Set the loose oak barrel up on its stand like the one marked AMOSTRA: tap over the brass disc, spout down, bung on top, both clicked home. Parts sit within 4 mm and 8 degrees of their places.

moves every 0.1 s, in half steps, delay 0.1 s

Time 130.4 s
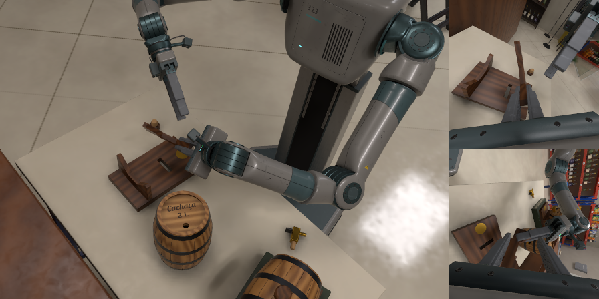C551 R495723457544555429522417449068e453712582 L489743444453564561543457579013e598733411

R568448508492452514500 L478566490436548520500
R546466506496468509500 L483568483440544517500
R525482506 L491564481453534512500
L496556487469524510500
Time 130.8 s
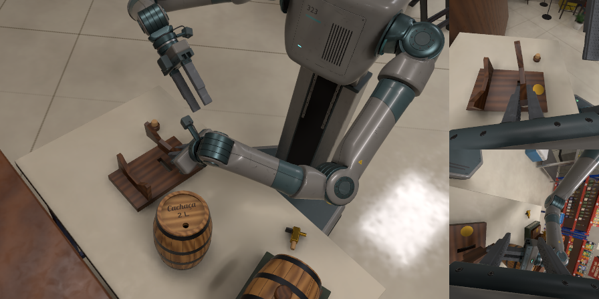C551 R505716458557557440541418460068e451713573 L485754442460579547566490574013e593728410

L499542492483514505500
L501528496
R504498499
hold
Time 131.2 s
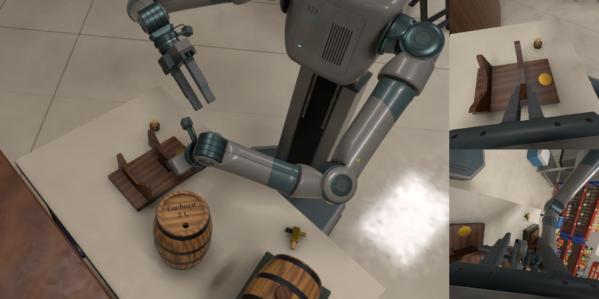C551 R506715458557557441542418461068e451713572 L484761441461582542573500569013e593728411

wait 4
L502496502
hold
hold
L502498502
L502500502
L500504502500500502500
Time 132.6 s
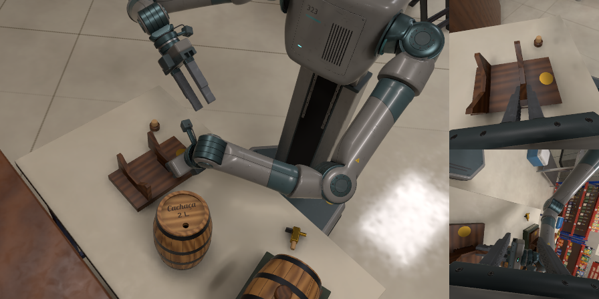C551 R506715458557557441542418461068e451713572 L484764441460582541572500569013e593730412

hold
hold
L502500502
hold
hold
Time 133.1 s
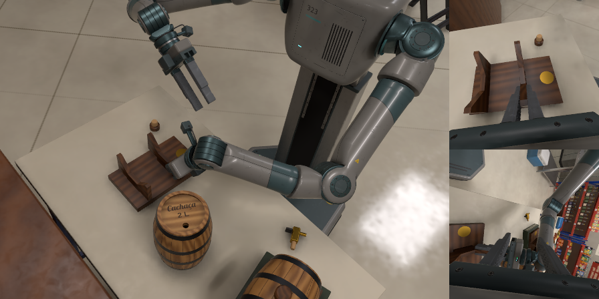C551 R506715458557557441542418461068e451713572 L484765441460582541572500569013e593731412

L502500502
L502504502
L502510502
L502516502
L502516502
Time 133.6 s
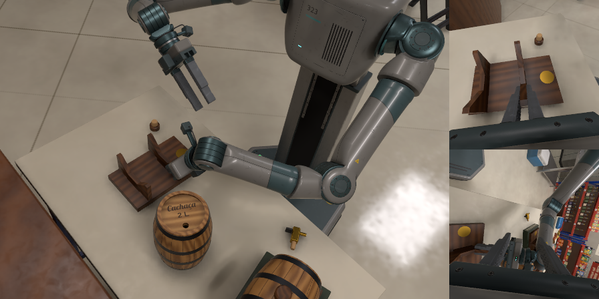C551 R506715458557557441542418461068e451713572 L484766441460582541572500569013e594731412

L502512502500500502527
L502506502
hold
L504498499500500500500
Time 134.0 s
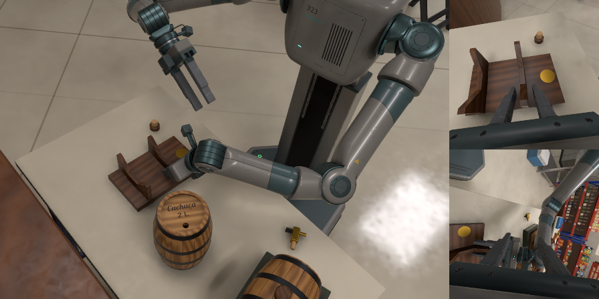C551 R506715458557557441542418461068e451713572 L484768441460582541572500569040e594732413

hold
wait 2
L504492499
L506480497
L509456492
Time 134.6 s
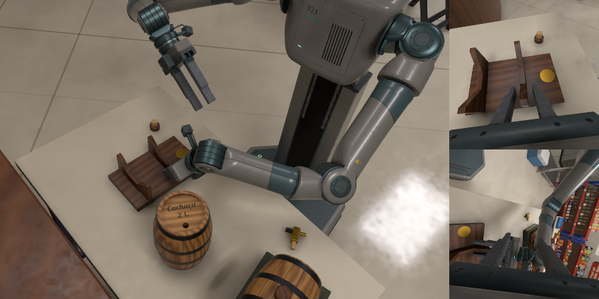C551 R506715458557557441542418461068e451713572 L484767441460582541572500569040e594732412

R504498499500500500495 L516430489
R504502491 L528410485500504500500
R506508479500500500481 L544400482496508501503
R511524447 L572408481489516498500e523460459
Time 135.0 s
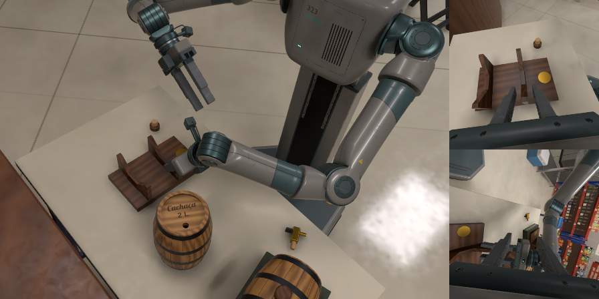C551 R506716457558557441541418461049e451714571 L487755439460582541573501568040e595726408

R515538416500500500495 L600424480483526497506
R521550393 L628444479479534496500
R521550389500500502500 L646460474477542496500
R519540411 L654474464477546494500
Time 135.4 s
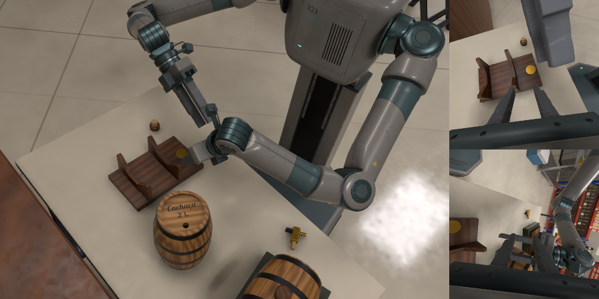C551 R509723442558557442541418461044e454722555 L505744435468587538583507555046e604721399

R514526441 L656488454477548494500
R507514470 L654498440478550492500e599450442
L652508430482550491505e606444444
L651514422486550488500e612428443
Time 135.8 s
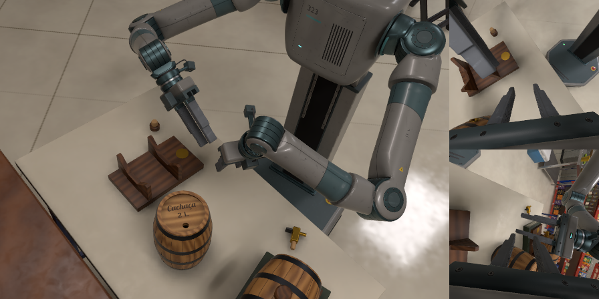C551 R510727434558557442542418461044e455725548 L530743426480592533595510530046e620714390

L648520417490548490500e610444458
L643526411494548489497e608450466
L638534406496546491500e603454475
L624542400498542490500e589466484
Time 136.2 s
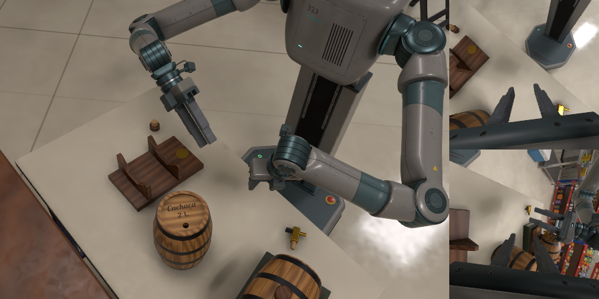C551 R510727434558557442542418461044e456725548 L553748411494595531600506503048e639705383

L613552396503540491500e574482493
L596556400504536491500
L581554408505530493500e538492499
L559540433501522496500e524484496
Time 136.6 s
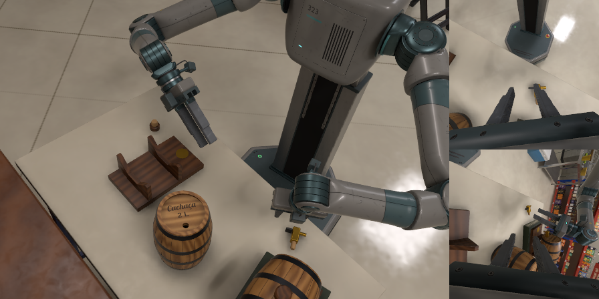C551 R510727434557557442542418461044e455725548 L570756394505594534598502482048e650703382

L537526457500514498500e515480495
L519510480e503484495
L509502492
hold
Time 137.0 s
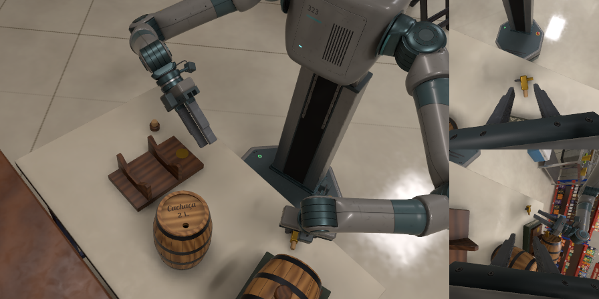C551 R510727434557557442542418461044e455725548 L574760389508594534597501475048e653700382

hold
R502498502
hold
L500498502
hold
L498500502
L496500503
hold
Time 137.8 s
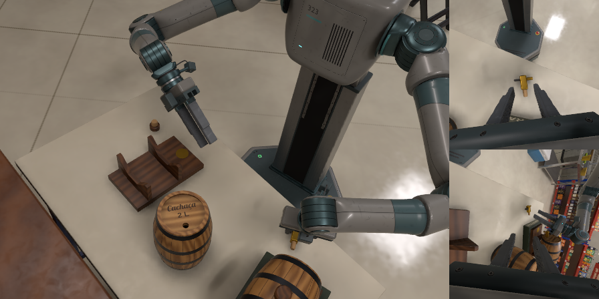C551 R510727434557557442542418461044e455725548 L574760389508594533597501476048e653700382

hold
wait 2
L502502502
L503510504
L503526506500502500500
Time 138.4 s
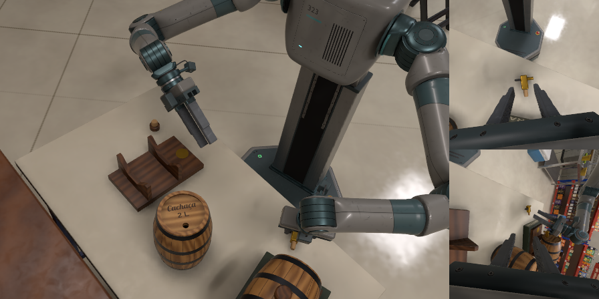C551 R510727434558557442542418461044e455725548 L574760389508594533597501476048e653700382

L503540508
L504552509500502498500
L506556509
L505550507
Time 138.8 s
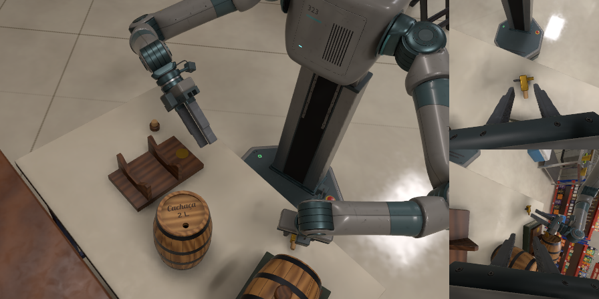C551 R510727434557557442542418461044e455725548 L574767390509594533597500475048e652704383

L505540507
L503526504
L503514504500500500460
L500506502500500500460
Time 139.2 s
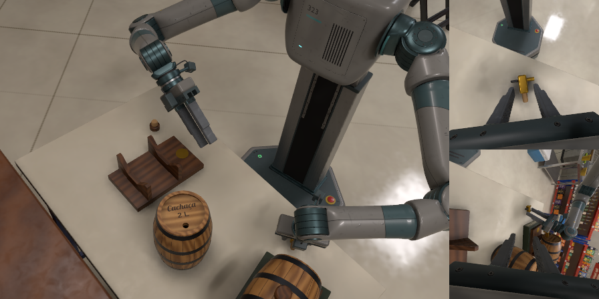C551 R510727434557557442542418461044e455725548 L575774390509594533597500474043e652707384

L500502502500500500472
L500500502
hold
hold
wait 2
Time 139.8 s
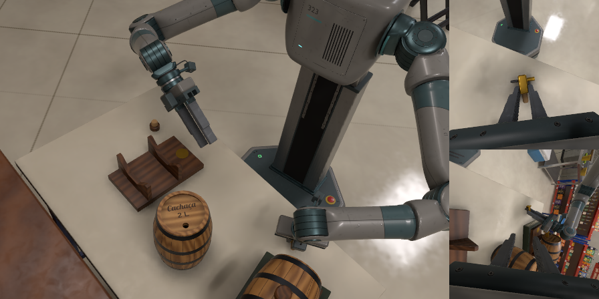C551 R510727434558557442542418461044e455725548 L575774391509594533597499474021e652707384

hold
L500494502
L498484502
L491462508503496504500
L478440514505488507500
L448424530513474514500
R502498502 L417418545522462520500
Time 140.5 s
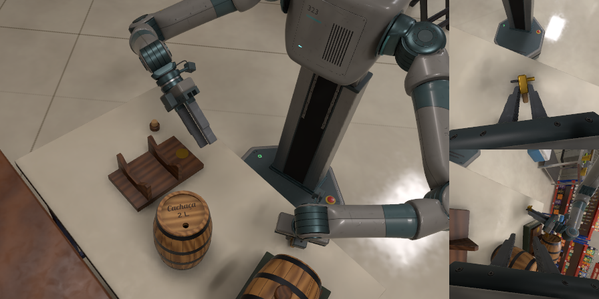C551 R510727434558557442542418461044e455725548 L572768392506594535598502478021e653704383

R511502494 L387416561533448525500
R522506484 L370418570541440527500
R546514463 L365420573549434526500
R566520448 L366422571553436525500
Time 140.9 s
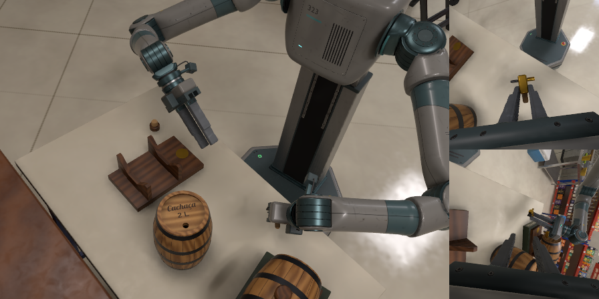C551 R512727432558557442542418461044e456726545 L554755401482585549598516508021e650707384

R568520449 L377426565555440521500
R552514462 L392434554552448517500
R529508481 L420448541541462513500
R513502494 L448466528528474509500
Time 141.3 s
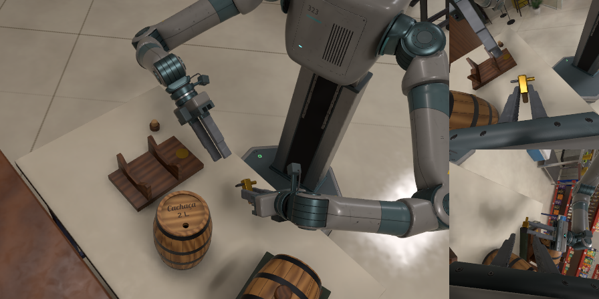C551 R522731424558557442542418461044e460729536 L535744411456565561588518544021e647714386

L475482517
hold
hold
hold
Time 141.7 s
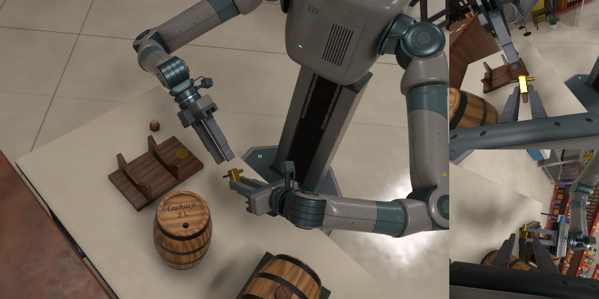C551 R523731424557557442542418461044e460730536 L530740414449558563583516553021e647716387

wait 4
L502498502
hold
hold
R504502499 L502498502
R509506494
R520518484502500500500
